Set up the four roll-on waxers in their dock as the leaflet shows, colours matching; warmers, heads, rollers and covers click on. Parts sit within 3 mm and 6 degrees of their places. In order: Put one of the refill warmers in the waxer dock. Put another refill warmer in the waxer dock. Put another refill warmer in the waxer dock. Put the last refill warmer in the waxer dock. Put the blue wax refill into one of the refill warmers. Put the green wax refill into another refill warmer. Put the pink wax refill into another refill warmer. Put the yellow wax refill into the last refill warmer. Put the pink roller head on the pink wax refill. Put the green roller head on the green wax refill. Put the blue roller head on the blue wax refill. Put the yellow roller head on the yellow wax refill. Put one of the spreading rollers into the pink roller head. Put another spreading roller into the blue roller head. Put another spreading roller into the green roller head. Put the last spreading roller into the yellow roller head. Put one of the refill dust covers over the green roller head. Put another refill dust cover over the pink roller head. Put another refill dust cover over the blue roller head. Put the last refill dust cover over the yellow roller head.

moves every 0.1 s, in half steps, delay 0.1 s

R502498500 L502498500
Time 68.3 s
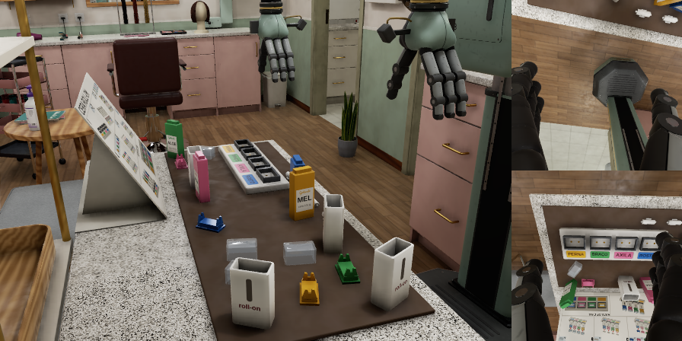C522 R511556565500600501536500407126t500425645i523574647m500574647r477574647e551466625 L570549448499600500464500593126t500576645i523426647m500426647r477426647e640461427

B503500499
B511501497
B522501493
B532502490
B541502488
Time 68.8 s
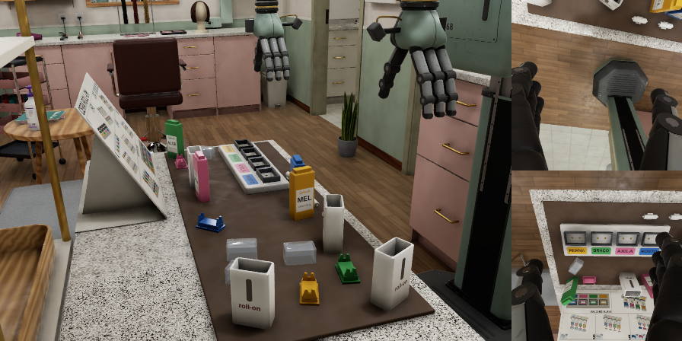C522 R506556564500600500535500406126t500425645i523574647m500574647r477574647e547466624 L564549447499600500465500594126t500576645i523426647m500426647r477426647e634461425

B547502487
B550502485
B548502485
B545502486
B541502488
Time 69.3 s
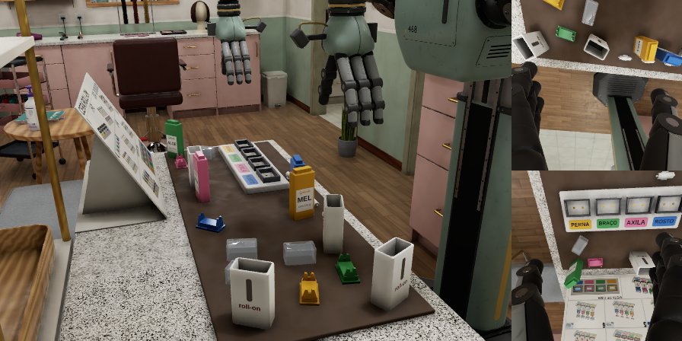C522 R482557562501600501530500405126t500425645i523574647m500574647r477574647e528466620 L533550442500600500470500595126t500576645i523426647m500426647r477426647e605461417

B534502490
B525501493
B514501496
hold
hold
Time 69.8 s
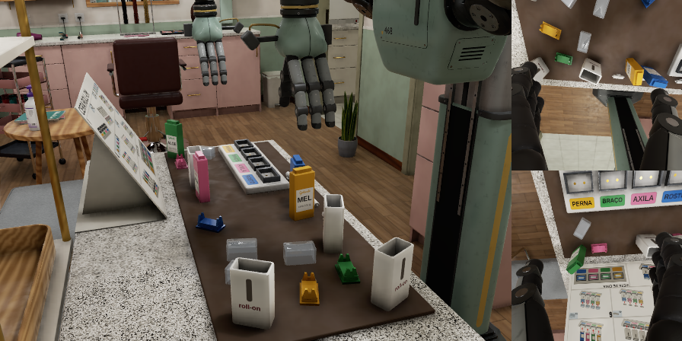C522 R469557562501600501527500404126t500425645i523574647m500574647r477574647e516466619 L517550440500600500473500596126t500576645i523426647m500426647r477426647e586461412

hold
hold
hold
hold
hold
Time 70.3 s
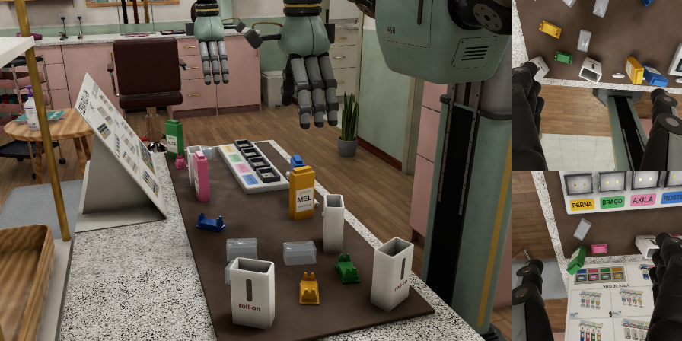C522 R470556562501600501527500404126t500425645i523574647m500574647r477574647e516466618 L518549440500600500473500596126t500576645i523426647m500426647r477426647e586461412

hold
hold
B500508500
L500500500 B499523499
B499538498
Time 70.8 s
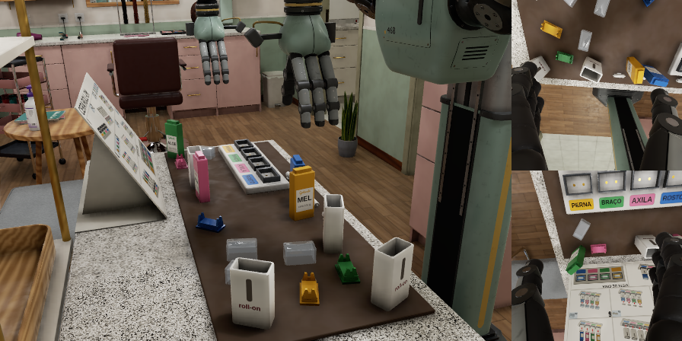C522 R471557560501600500527500404126t500425645i523574647m500574647r477574647e517466614 L519549438500600499473500596126t500576645i523426647m500426647r477426647e587461408

B498548498
B498551499
B498547499
B499537498
R497504514 B499522498
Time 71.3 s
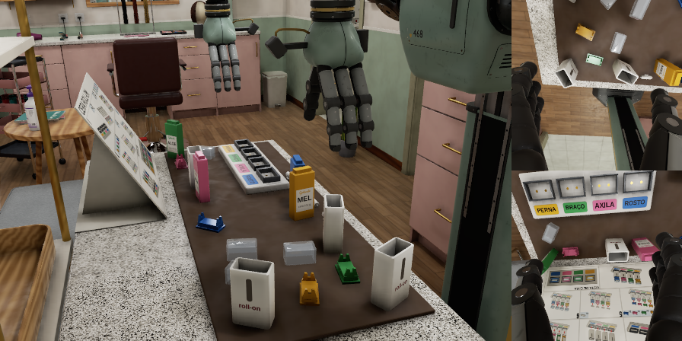C522 R479556535500600501527501404126t500425645i523574647m500574647r477574647e524466595 L526550413499600501473499596126t500576645i523426647m500426647r477426647e593461389

hold
hold
hold
hold
hold
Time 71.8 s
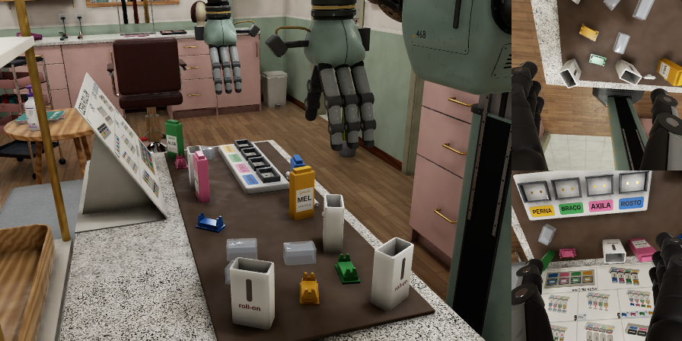C522 R479557535501600500526500403126t500425645i523574647m500574647r477574647e526466590 L526549413500600500474500596126t500576645i523426647m500426647r477426647e594461384

hold
hold
hold
hold
hold
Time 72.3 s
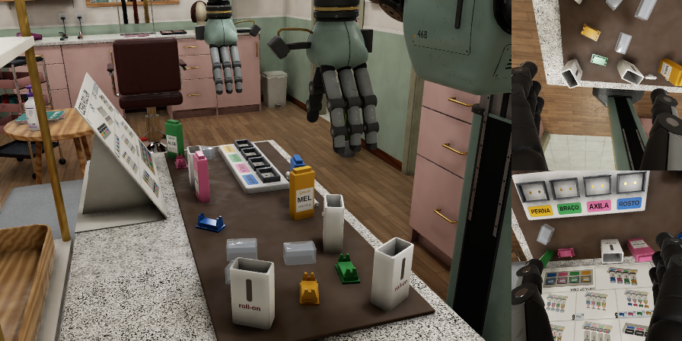C522 R480556534501600501526500404126t500425645i523574647m500574647r477574647e526466590 L527549412499600500473500596126t500576645i523426647m500426647r477426647e594461384

R515506479500492500500t500503500i500497500m500497500r500497500 L514516495500494500500t500497500i500503500m500503500r500503500
R527512455500484500500t500506500i500494500m500494500r500494500 L526536488500488500500t500493500i500507500m500507500r500507500
R541520434500476500500t500509500i500491500m500491500r500491500 L540556481500482500500t500490500i500509500m500509500r500509500
R548524419500470500500t500510500i500490500m500490500r500490500 L546566478500478500500t500489500i500510500m500510500r500510500
R554528412500468500500t500510500i500490500m500490500r500490500e482502440 L551572477500474500500t500490500i500510500m500510500r500510500
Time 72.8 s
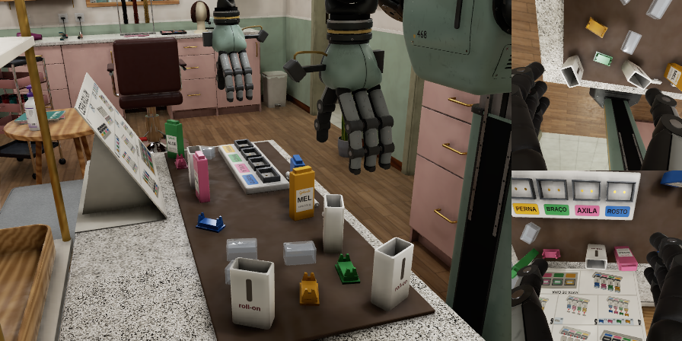C522 R488561521501600501543501409113t500434646i523564647m500564647r477564647e523467583 L534561408500600500461500592112t500566645i523436647m500436647r477436647e598468377

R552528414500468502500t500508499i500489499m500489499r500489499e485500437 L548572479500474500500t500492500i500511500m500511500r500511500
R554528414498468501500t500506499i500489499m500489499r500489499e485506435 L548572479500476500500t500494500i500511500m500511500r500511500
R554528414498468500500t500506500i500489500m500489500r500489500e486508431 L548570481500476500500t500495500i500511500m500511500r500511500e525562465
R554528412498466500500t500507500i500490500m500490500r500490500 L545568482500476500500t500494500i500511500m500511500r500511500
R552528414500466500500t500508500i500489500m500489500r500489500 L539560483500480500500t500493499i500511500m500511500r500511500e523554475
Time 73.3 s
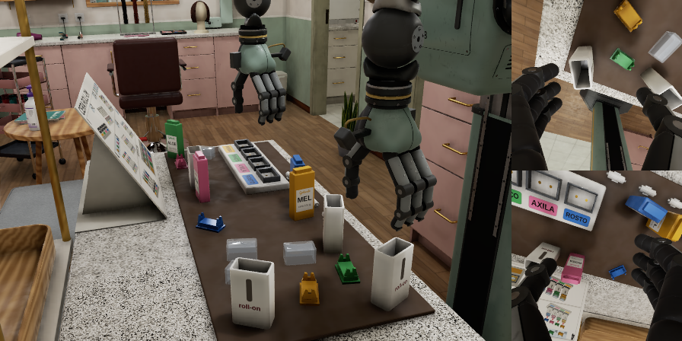C522 R502569497500600501568501427087t500443645i523548647m500548647r477548647e519468564 L546581402500600500441500581086t500556646i523452647m500452647r477452647e606483368

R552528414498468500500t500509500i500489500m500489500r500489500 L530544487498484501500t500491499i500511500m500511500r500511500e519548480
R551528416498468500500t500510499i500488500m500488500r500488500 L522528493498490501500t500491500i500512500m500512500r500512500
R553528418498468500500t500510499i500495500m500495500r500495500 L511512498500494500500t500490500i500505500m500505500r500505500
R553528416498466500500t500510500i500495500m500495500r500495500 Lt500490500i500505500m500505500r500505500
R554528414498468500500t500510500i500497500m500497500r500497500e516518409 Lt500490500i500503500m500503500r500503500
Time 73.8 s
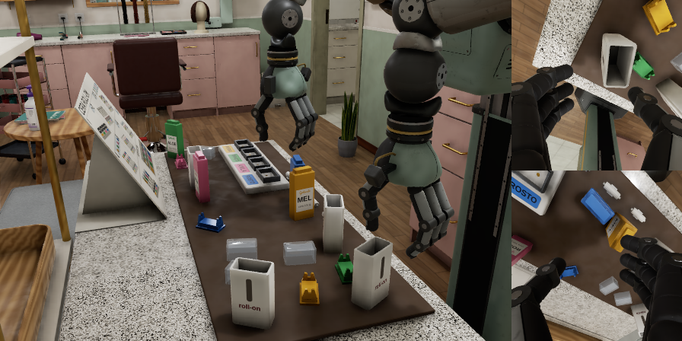C522 R516577473500600501587500451061t500456645i523535646m500535646r477535646e520472541 L551588400500600500434500575062t500544645i523465647m500465647r477465647e609490365

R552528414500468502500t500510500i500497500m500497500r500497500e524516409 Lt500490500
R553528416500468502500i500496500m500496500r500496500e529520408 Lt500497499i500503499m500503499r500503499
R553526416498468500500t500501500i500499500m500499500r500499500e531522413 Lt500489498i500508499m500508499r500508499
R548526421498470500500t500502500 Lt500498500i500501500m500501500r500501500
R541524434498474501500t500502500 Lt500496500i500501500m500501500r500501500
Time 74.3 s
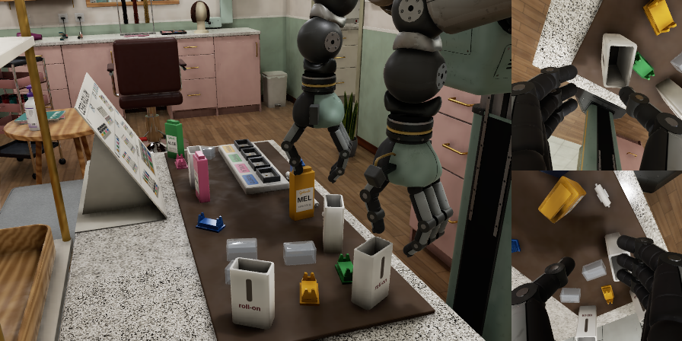C522 R530585450500600501598500479050t500464645i523532647m500532647r477532647e528477517 L551588400500600500434500575044t500533644i523471646m500471646r477471646e609490365

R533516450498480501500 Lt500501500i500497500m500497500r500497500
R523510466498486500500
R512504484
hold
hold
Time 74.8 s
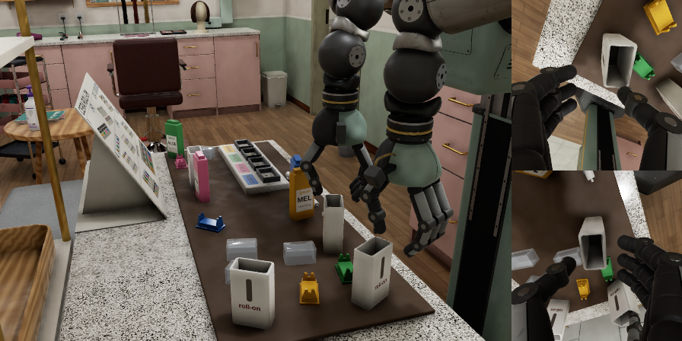C522 R535588442500600500599500490048t500466645i523532647m500532647r477532647e533480509 L551588400500600500434500575048t500534644i523469646m500469646r477469646e609490365

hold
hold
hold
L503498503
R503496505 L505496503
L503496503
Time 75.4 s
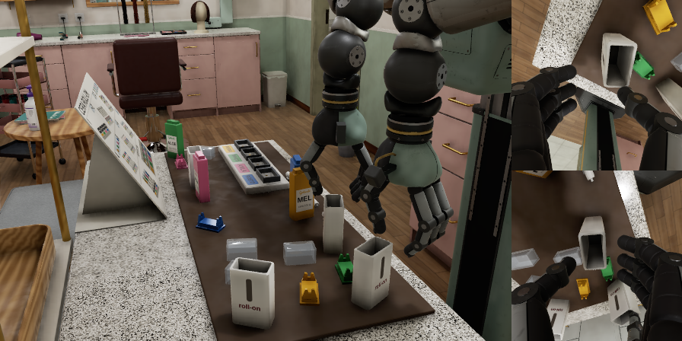C522 R535588442500600500599500490048t500466645i523532647m500532647r477532647e532480510 L551588400500600500434500575048t500534644i523468646m500468646r477468646e609490365

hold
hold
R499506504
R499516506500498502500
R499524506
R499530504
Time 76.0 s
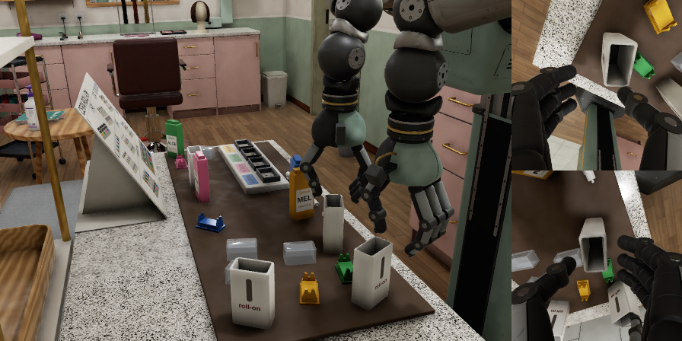C522 R535589442500600500600500490048t500466645i523532647m500532647r477532647e532481510 L551588400500600500434500575048t500534644i523468646m500468646r477468646e609490365

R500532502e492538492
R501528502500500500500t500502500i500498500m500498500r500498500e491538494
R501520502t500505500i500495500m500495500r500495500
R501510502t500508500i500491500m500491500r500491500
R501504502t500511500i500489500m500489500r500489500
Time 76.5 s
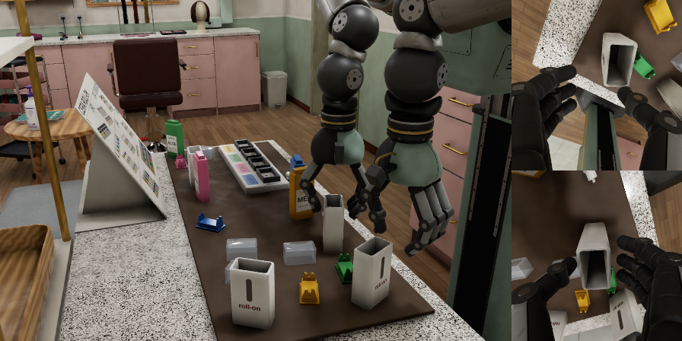C522 R535597442500600500600500490045t500467645i523530647m500530647r477530647e530488508 L551588400500600500434500575048t500534644i523468646m500468646r477468646e609490365

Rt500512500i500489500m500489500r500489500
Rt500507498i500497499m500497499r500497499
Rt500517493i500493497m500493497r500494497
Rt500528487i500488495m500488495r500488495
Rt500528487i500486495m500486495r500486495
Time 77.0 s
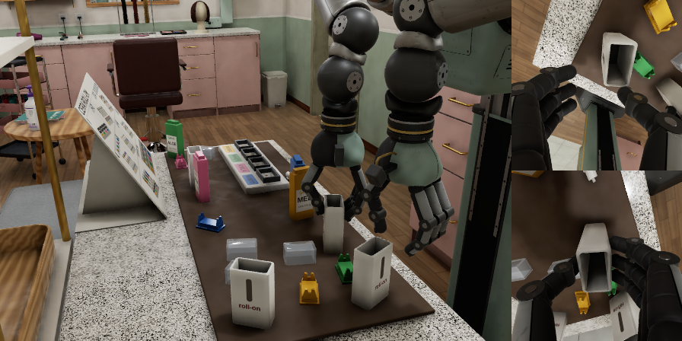C522 R535598442500600500600500490029t500476644i523523646m500523646r477523646e530489508 L551588400500600500434500575048t500534644i523468646m500468646r477468646e609490365

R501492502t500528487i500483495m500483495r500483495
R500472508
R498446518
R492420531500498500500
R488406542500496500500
